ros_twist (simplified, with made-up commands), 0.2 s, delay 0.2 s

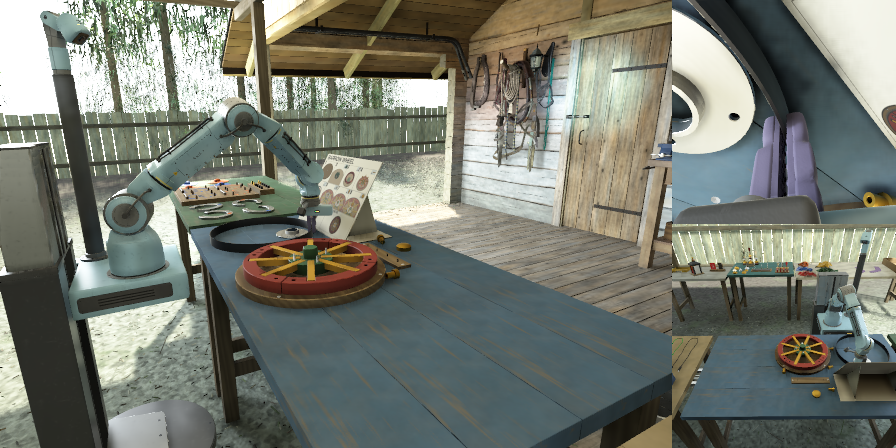R 626 34 27, 0 0 -100, 87 -50 0, 3. Base. Camera 94 -1268 413, 42 87 -25, 90 -44 -3

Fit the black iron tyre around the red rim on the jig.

twist: {linear: {x: -0.006, y: -0.002, z: 0.030}, angular: {x: -0.03, y: -0.09, z: -0.02}}
gripper: {position: 0.000}
cmd_vel: {linear: {x: 0.000, y: 0.000}, angular: {z: 0.00}}
